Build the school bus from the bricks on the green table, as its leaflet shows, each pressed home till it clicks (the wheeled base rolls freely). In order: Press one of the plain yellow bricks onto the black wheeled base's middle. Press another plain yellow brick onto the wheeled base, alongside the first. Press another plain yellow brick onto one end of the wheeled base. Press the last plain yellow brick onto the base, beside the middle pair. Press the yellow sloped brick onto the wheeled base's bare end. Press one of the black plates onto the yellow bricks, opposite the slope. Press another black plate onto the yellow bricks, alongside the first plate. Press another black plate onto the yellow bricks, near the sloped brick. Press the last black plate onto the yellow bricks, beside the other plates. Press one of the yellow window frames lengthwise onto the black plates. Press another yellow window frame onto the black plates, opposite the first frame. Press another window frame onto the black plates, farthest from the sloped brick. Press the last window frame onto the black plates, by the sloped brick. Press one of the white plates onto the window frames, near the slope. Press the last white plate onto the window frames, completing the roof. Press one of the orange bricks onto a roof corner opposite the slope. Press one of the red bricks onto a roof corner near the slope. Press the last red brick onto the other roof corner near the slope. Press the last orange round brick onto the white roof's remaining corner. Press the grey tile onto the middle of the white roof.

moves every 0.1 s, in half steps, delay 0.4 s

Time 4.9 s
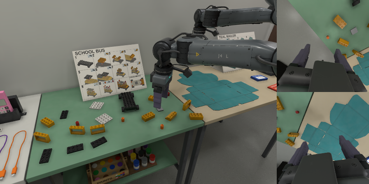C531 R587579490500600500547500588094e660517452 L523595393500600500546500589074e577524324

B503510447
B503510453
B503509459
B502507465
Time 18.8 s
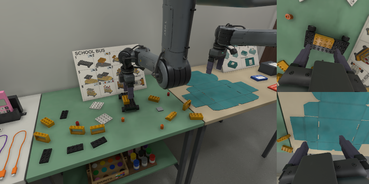C531 R612597477500600500580500560094e662535412 L487618445500600500465500594071e528552372

L509500504500494500503
L545506513500470500500
L585512532500446500500e507498502
L605518539500436500500
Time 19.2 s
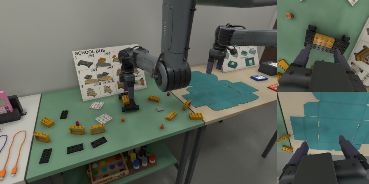C531 R612597477500600500580500560094e662535412 L487618445500600500465500594071e527552368

L602520535500434500500
L596520535502436499500
L587520533500444500500
L566514524500464500500
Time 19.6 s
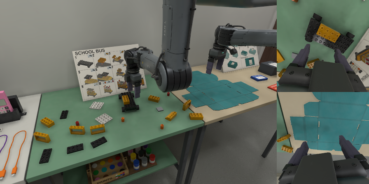C531 R612597477500600500580500560094e662535412 L497620448500600500445500584074e528552367

L541508514500484500500
L518504504
L505502503
hold
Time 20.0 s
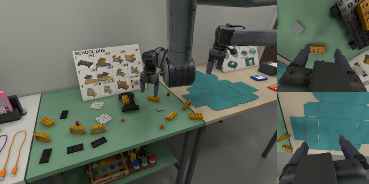C531 R612597477500600500580500560094e662535411 L518624456500600500413500549074e534552374

hold
L500520500
L500540500
L502540499e518498504
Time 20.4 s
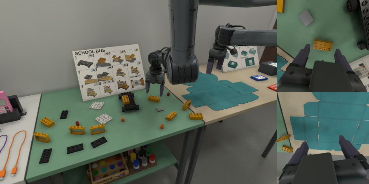C531 R612597477500600500580500560094e662535411 L524625458500600500409500543074e537551377

L502530499e503500497
L499520498e501500498
L500512500e502500501
hold
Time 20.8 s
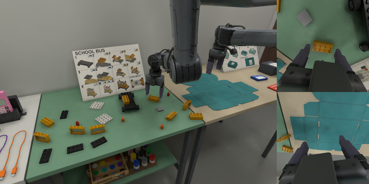C531 R612597477500600500580500560094e662535411 L524630458500600500410500543074e540550378

hold
L498500501500500500478
hold
hold
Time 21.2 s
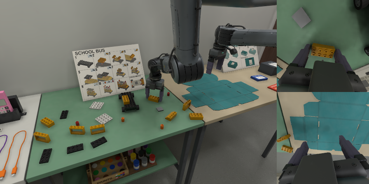C531 R612597477500600500580500560094e662535412 L524635458500600500410500543074e540551378

hold
hold
hold
hold
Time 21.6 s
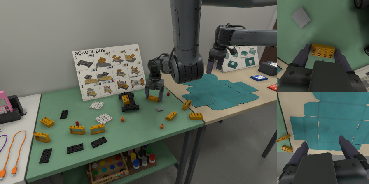C531 R612597477500600500580500560094e662535412 L524635458500600500410500543074e540551378

hold
L500486500
L498468499500504500500
L479456491500522500500
L454450481500542500500
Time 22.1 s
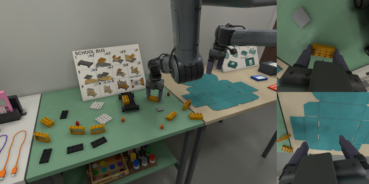C531 R612597477500600500580500560094e662535412 L524635458500600500410500543062e540551378

L422452469500564500500
L399458460500578500500
L394468459500580500500
L401478462500574500500
